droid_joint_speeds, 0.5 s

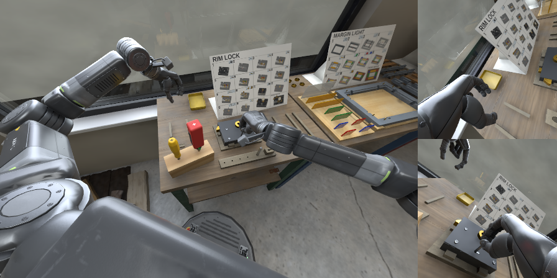R joints 75 30 -89 111 22 -52 67, 500 38 99, 27 23 -94, 78 52 35, 0, tips 15 41 123, 23 52 125, 6 52 125, -10 43 56, -22 42 51. L joints 66 67 -51 100 73 -72 28, 516 355 172, -9 -12 -99, -100 5 8, 46, tips 15 -17 124, 23 -77 125, 6 -77 126, -10 -40 66, -22 -39 59. Torso joints 260. Base. Head 21 51. Camera 97 29 559, 54 23 -81, 36 -93 -2

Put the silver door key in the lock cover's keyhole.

[-0.04, 0.00, -0.01, -0.01, -0.04, 0.02, 0.01, 1.00, 0.000, 0.000, 0.000, 0.000, 0.000, 0.000, 0.000, 0.000, 0.000, 0.000, 0.000, 0.000, 0.000, 0.000, 0.000, 0.00, 0.00, 0.00, 0.00, 0.00, 0.00, 0.00, 0.52, 0.000, 0.000, 0.000, 0.000, 0.000, 0.000, 0.000, 0.000, 0.000, 0.000, 0.000, 0.000, 0.000, 0.000, 0.000, 0.000, 0.000, 0.000, 0.000, 0.00, 0.00]
